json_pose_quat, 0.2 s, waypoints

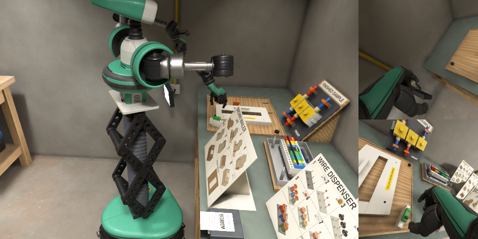R 443 -114 153, -1 0 -100, 55 -84 -1, 37, tips 15 11 124, 15 83 125, 6 43 74, -10 40 66, -22 39 60. L 404 290 337, 1 -1 -100, -83 -56 0, 38, tips 15 -10 124, 16 -83 126, 7 -44 74, -10 -41 66, -21 -39 59. Base. Camera -393 -1241 826, 40 77 -49, 89 -45 3
{"right": {"position": [0.443, -0.114, 0.153], "rotation": [0.003, -0.958, -0.286, 0.003], "gripper": 0.037, "thumb": [0.015, 0.011, 0.124], "index": [0.015, 0.083, 0.125], "middle": [0.006, 0.043, 0.074], "ring": [-0.010, 0.040, 0.066], "little": [-0.022, 0.039, 0.060]}, "left": {"position": [0.404, 0.290, 0.337], "rotation": [0.002, 0.884, -0.467, 0.006], "gripper": 0.038, "thumb": [0.015, -0.010, 0.124], "index": [0.016, -0.083, 0.126], "middle": [0.007, -0.044, 0.074], "ring": [-0.010, -0.041, 0.066], "little": [-0.021, -0.039, 0.059]}, "base": [0.000, 0.000, 0.000]}

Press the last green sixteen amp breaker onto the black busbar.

{"right": {"position": [0.442, -0.115, 0.111], "rotation": [0.003, -0.957, -0.290, 0.001], "little": [-0.021, 0.039, 0.059]}, "left": {"thumb": [0.014, -0.010, 0.124], "index": [0.016, -0.084, 0.126], "ring": [-0.010, -0.040, 0.064], "little": [-0.020, -0.039, 0.058]}}
